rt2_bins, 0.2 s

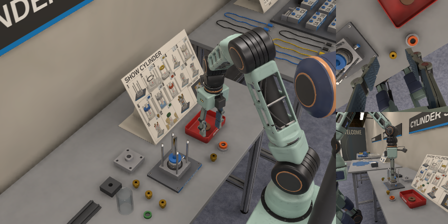R 391 -209 147, -1 0 -100, -39 -92 1, 60. Camera -104 858 1289, 40 -62 -67, -85 -53 -1

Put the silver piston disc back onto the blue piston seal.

0 116 104 103 129 128 110 145
